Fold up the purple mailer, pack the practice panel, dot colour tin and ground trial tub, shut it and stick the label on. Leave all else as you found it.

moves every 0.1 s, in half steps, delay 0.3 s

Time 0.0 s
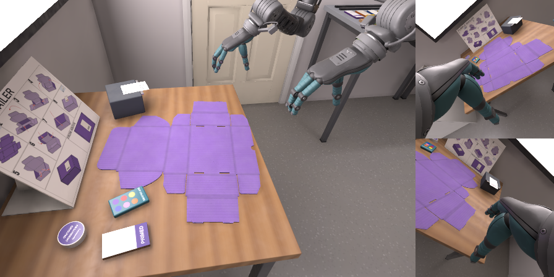C544 R521605450499600499401499486096t515488623i521606624m504606625r487607622e599587521 L563582364500600500599500513096t515512623i521394624m504394625r487393622e672563362

hold
B505500504
B517500514
B532500528
B545499539
B553498545
B554496545
B549494541
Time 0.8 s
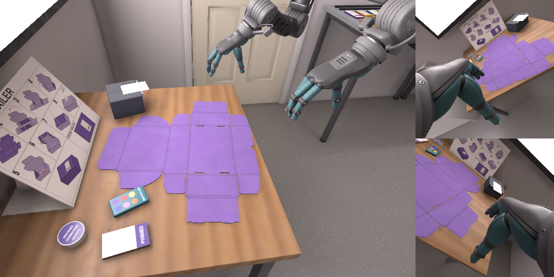C544 R513605442499600499402499480096t515488623i521606624m504606625r487607622e591587519 L560583359500600500598500519096t515512623i521394624m504394625r487393622e670563363

B538495533
B523496521
hold
hold
hold
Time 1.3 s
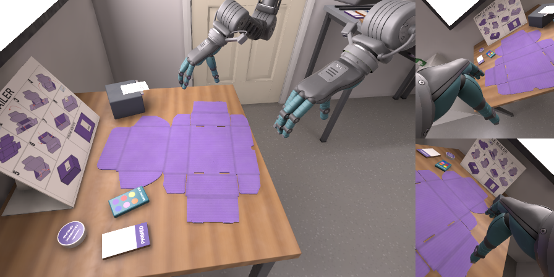C544 R492604422499600499406499466096t515488623i521606624m504606625r487607622e557587509 L550582347500600500594500533096t515512623i521394624m504394625r487393622e660563367

hold
hold
hold
hold
hold
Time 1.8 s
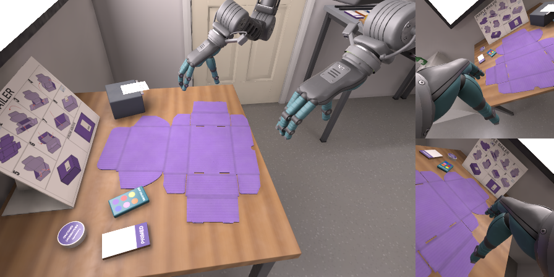C544 R493605421499600499406499465096t515488623i521606624m504606625r487607622e555587508 L552582347500600500594500534096t515512623i521394624m504394625r487393622e659563367

hold
hold
R500502500 L500502500
R500514500e500514500 L500514500e500514500
R500530500e500530500 L500530500e500530500
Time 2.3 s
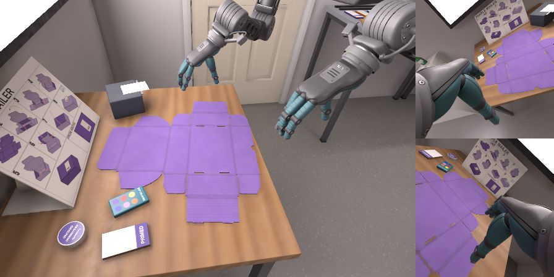C544 R492605421499600499406499465096t515488623i521606624m504606625r487607622e554587508 L551582347500600500594500534096t515512623i521394624m504394625r487393622e659563367

R502542501e500540500 L502542501e500540500
R500542500e500542500 L500542500e500542500
R500538500e498542499 L500538500e498542499
R500524500e498528499 L500524500e499528497
hold
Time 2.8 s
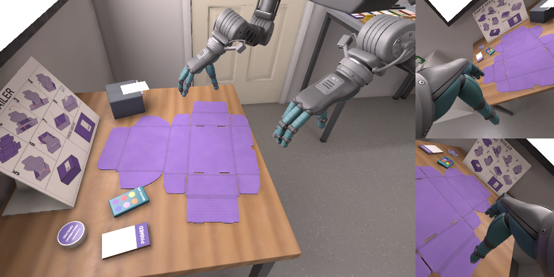C544 R492612421499600499406499465096t515488623i521606624m504606625r487607622e554592508 L552590347501600500594499534096t515512623i521394624m504394625r487393622e659568368

hold
hold
hold
hold
R456500480496486510500t500510501i500490501m500489500r500489500e435488518 L446512500500512504500t500490501i500510501m500511500r500511500
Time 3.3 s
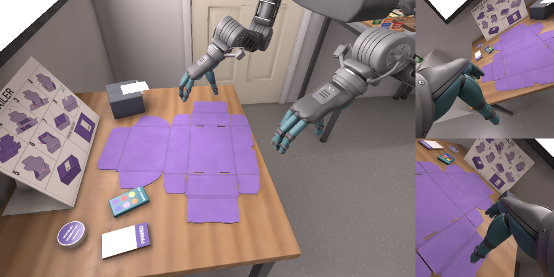C544 R492616421499600499406499465096t515488623i521606624m504606625r487607622e554598508 L551594347500600500594500534096t515512623i521394624m504394625r487393622e659574367

R415500459492474516500t500512501i500488501m500488500r500488500e373468535 L395526499498522508500t500489501i500512501m500512500r500512500
R387498454491470518500t500513501i500487501m500488500r500489500e360452536 L368528496496526510500t500487501i500513501m500512500r500512500
R391500456490468517500t500512500i500489500m500488500r500489500e389450523 L372528499498528511500t500488500i500511500m500512500r500512500e403512445
R401504458488468516500t500512500i500488500m500488500r500488500e425458508 L381530499498528511500t500488500i500512500m500512500r500512500e400516460
R409510461486470515500t500511500i500490500m500488500r500488500e450468497 L381530499500528512500t500489500i500510500m500511500r500511500e397516472
R440538475489482510500t500508500i500497500m500498500r500494500e480486495 L376530499500528512500t500492500i500503500m500502500r500505500e395516484
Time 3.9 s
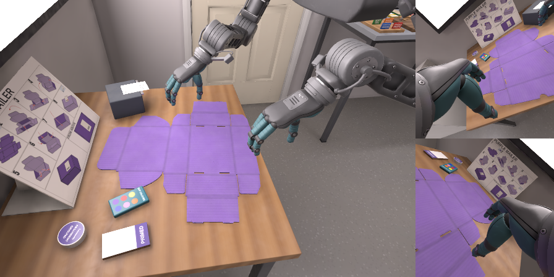C544 R474616413488599494415487449077t515501624i521592626m504594625r487594622e528589514 L530599346496600499598505519078t515500624i521408626m504406625r488406622e641575353

R476564493495494504500t500503500i500497500m500497500r500497500 L374530498500528512500t500497500i500503500m500503500r500503500e393516495
R500554500t500508499i500494499m500497499 L381530499501526510500t500492499i500505499m500503499e390512503
R504522500t501518498i500488499m500492499r500499500 L382530500503526511500t501482498i500512499m500508499e388508511
Rt500499500i500501500m500499500 L376530499502528513500t500497500i500502500m500501500e385502516
L376530499502528513500t500506501i500496501e379494522
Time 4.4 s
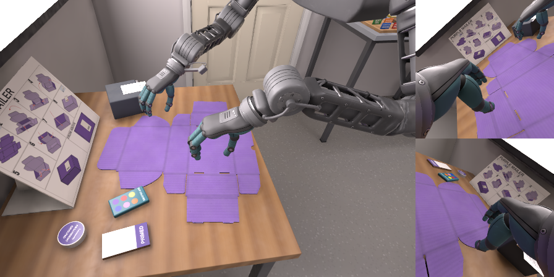C544 R458625406482597485426476437053t515514624i521581626m504582625r488582622e523586512 L497607346487599501599513493054t515487624i521419626m504417625r488418622e612579349

L382530500503526511500
Ri500502500 L391530501504524509500
L428548503500516507500
L470570503500506504500
L498560503
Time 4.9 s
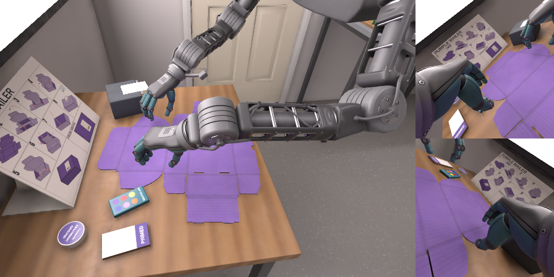C544 R458626406481597484426476437051t515514624i521580625m504580625r488581622e523586513 L465616345480598508593522469050t515485625i521420626m504420625r488419622e579575355

L503526502
hold
L498498499
hold
R502504501 L503506499
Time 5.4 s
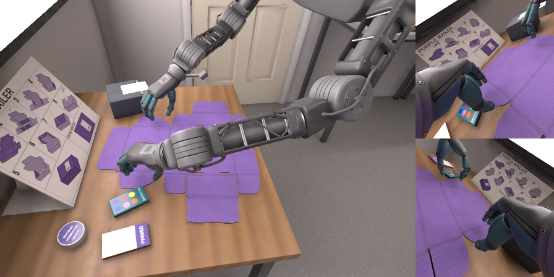C544 R459626406482597484426476437052t515514624i521580625m504580625r488581622e523586513 L458627345478597509590524465052t515486625i521420626m504420625r488419622e573575359

R500508500 L504512498
R501516498 L501518498500502500500
R501522498 L500524500
R503522495 L503522507500500500500
R506518487 L505516515
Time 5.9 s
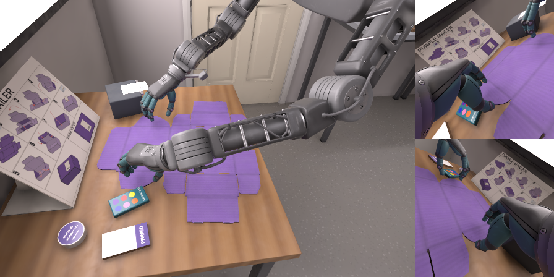C544 R458627406482597484426476437052t515514624i521580625m504580625r488581622e523586513 L458628345478597509590524465052t515486625i521420626m504420625r488419622e573575359

R512512481 L510516522
R515512479 L514516530t502500500
R514512485t505501501 L515516526t505500500
Rt506500501 Lt506501500
Rt507500501 Lt507503500
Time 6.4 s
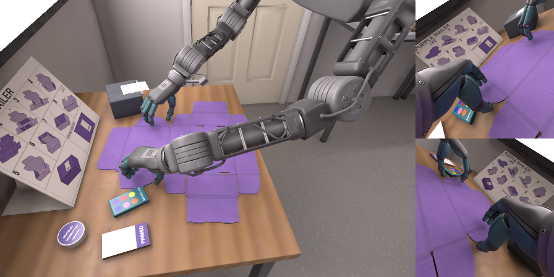C544 R459630403482597484426476437052t511513624i521580625m504580625r488581622e525586509 L459631347478597508590524464052t511486624i521420626m504420625r488419622e575577361

Rt508500501 Lt508503500
Rt508500501 Lt508503501
Rt509500501 Lt508504501 B493502500
Rt509499500 B480505500
Lt506505501 B468507500
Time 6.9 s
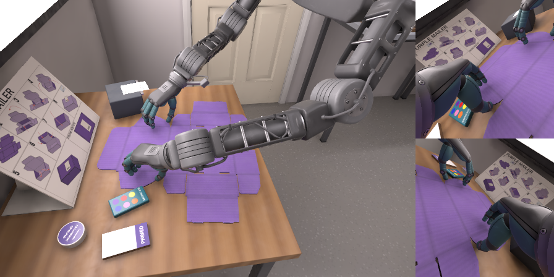C544 R460630401482597485426476437052t512514624i521580625m504580625r488581622e525586508 L459631349478597508590524464050t513485623i521420626m504420625r488419622e575578361

B465507500
Rt502495500 Lt502507501 B474505500
Rt501492501 Lt501510501
Rt500490501 Lt500513501
Rt499489501 Lt499514501
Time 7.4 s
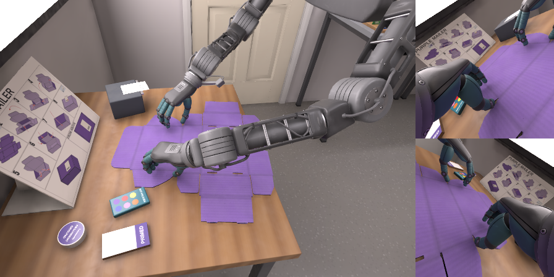C544 R474630403482597484426476437046t519519624i521580625m504580625r488581622e537587509 L473632351477597509590524464046t518481624i521420626m504420625r488419622e587578362

Rt496492501 Lt496511500
Rt494494500 Lt494509500
Rt493493500 Lt494510500
Rt493493500 Lt493510500
Rt492493500 Lt492510500
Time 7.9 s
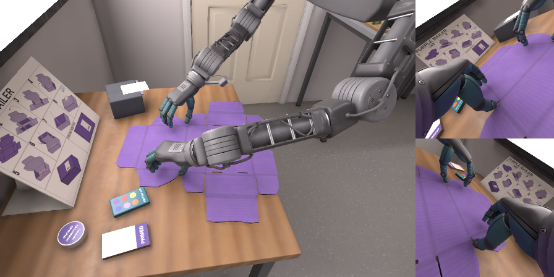C544 R474630402482597484426476437051t521514624i521580625m504580625r488581622e539587509 L473631351478597509590524464051t520486624i521420626m504420625r488419622e589578363

Rt492494500 Lt491510500
Rt492494500 Lt490510500
R504504505500500500500t492494500 L508504502500500500500t490510500
R512510512500498500500t492494500 L519512507500498500500t490509499
R516516519502494501500 L532520513499496502500t494507499
R521516527503492499500t497496500 L543522517500492500500t498506499
R526516530503490499500t498495500 L549520523500490500500t501508500
R528516531502488501500t499494500 L551518527501490498500t505509501
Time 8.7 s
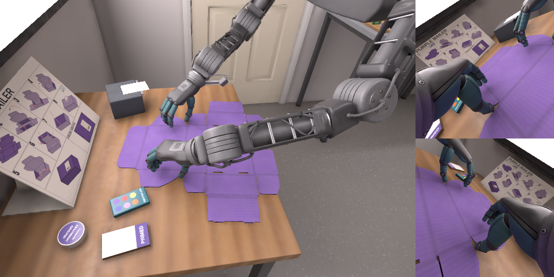C544 R475630403482597483426475437054t512512625i521580625m504580625r488581622e540587510 L474631352478597509591524465055t511490625i521420626m504420625r488419622e591579363

R528514531500488500500t501493500 L552518530503490499500t508510501
R528514531501490498500t502492500 L551516531503490499500t510510501
R527514528501490498500 L549518530503490499500t512510501
R524514522500492500500t503491500 L541518525503492499500t512509501
R520508517500494500500 L531514522501494498500t512509501
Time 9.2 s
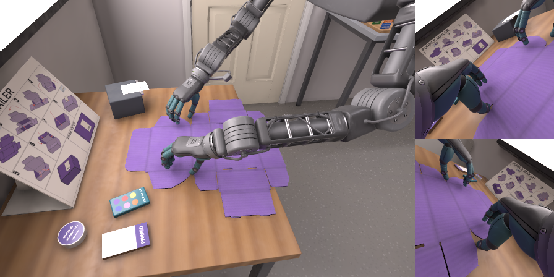C544 R479630408483597482433475430050t511516624i521580625m504580625r488581622e540588519 L484631356476597506593525473051t505486623i521420626m504420625r488419622e605585362

R513496513t503490500 L521502515t512509501
R508482510t503491500 L513488510
R503470502t502497500 L505474503
R496466502495504497500t500505500 L510470506501502498500t502501500
R486480515479514492500t499507500 L542484528499512494500t495494499
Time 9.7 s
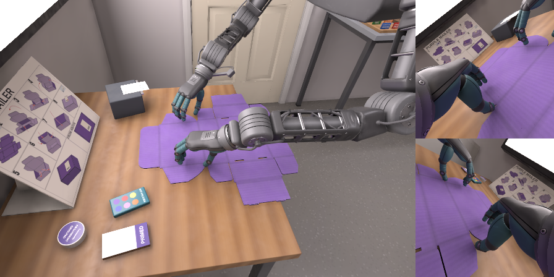C544 R484629413485597482437476426057t515508624i521580625m504580625r488581622e539588525 L492631361477597504595524479057t519491625i521420626m504420625r488419622e614587363

R479494530464520485500 L572500551499522490500t494493499
R482504536459522482500 L588508563498526487500t494493499
R482502533458522481500 L584506561496526488500t497497500
R478504531458522481500 L581504559494526487500
R478506531456520480500 L580506561494526487500
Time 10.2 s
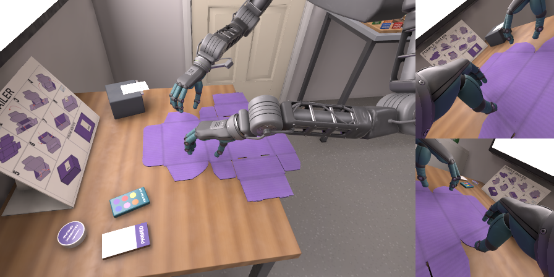C544 R481623416489593465428469438053t515512624i521580625m504580625r488581622e544590531 L503627369482598506593519468054t517489624i521420626m504420625r488419622e624586359

R483510532456518480500 L582506562496526488500
R483512532456516480500 L582506562495526490500
R484514530456514480500 L582506562493526489500e537488493
R483514527454512479500 L568506554495524490500e528490496
R486518527454512479500 L537504532497514493500
